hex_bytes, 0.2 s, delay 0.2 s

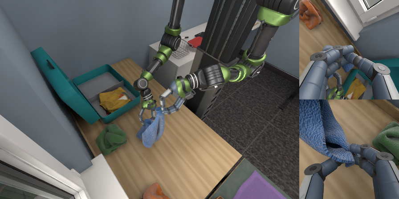R 2 816 492, -17 71 -69, -98 -17 6, 0, tips 0 -6 141, 12 9 145, -12 6 144. L 74 512 371, -58 68 -45, -81 -55 20, 0, tips 0 0 140, 12 0 143, -12 -2 144. Base. Camera 942, 3 77 64, 100 -3 0

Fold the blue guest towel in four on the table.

7A57948D286D82A88FFFF8008008008008008008008008007988B47C77FA810841FFF800800800800800800800800800800800800
